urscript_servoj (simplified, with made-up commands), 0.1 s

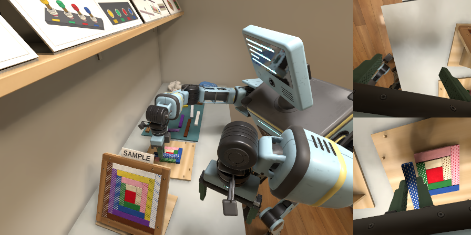R joints 131 26 -85 71 -88 98 78, 635 -176 87, 0 0 -100, -54 -84 0, 19. L joints 159 31 -106 77 -63 99 80, 580 209 226, 0 -1 -100, 60 -80 0, 110. Torso joints 261. Base. Camera 779 404 666, -30 -78 -55, -92 38 -3
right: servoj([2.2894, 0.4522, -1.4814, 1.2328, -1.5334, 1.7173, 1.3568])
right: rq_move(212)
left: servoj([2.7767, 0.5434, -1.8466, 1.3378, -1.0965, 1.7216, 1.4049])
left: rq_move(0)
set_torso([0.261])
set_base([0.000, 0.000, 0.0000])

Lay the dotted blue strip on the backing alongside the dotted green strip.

right: servoj([2.2758, 0.4578, -1.4928, 1.2572, -1.5561, 1.6970, 1.3715])
right: rq_move(225)
set_base([0.000, 0.000, 0.0001])
